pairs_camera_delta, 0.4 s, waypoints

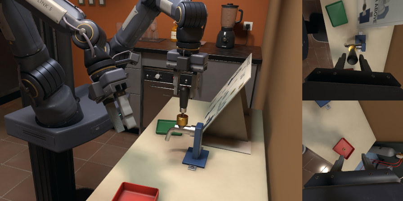R -62 57 637, 37 93 -4, 48 -23 -85, 56. L 101 -26 828, -3 93 36, 90 19 -40, 41. Base. Camera 491, 3 -93 -36

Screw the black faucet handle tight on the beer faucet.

R: position x=+0 y=+0 z=+0 | L: position x=+0 y=+0 z=-1 rotation rx=+1.8 ry=-49.1 rz=-19.0
